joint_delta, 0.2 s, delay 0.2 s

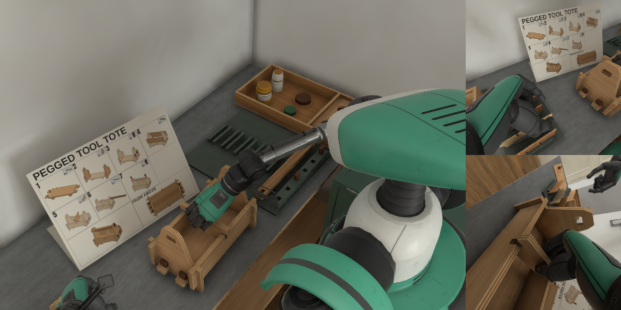R joints 62 40 -84 106 56 -42 -32, 463 -5 109, 48 -4 -88, -4 100 -6, 7, tips 15 38 125, 22 60 124, 4 60 123, -12 69 122, -28 71 110. L joints 64 90 -80 104 122 -36 -8, 439 336 194, -9 -49 -86, -98 17 0, 20, tips 15 -22 124, 15 -71 125, 6 -44 74, -10 -40 66, -21 -39 60. Torso joints 357. Base. Camera -96 566 1131, 45 -55 -70, -77 -63 0

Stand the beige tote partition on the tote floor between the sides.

R498499498500496501500493t500510497i500495498m500496498r500500500l500500500 L500500500500500500500499t500500500i500500500m500501500r500500500l501500499
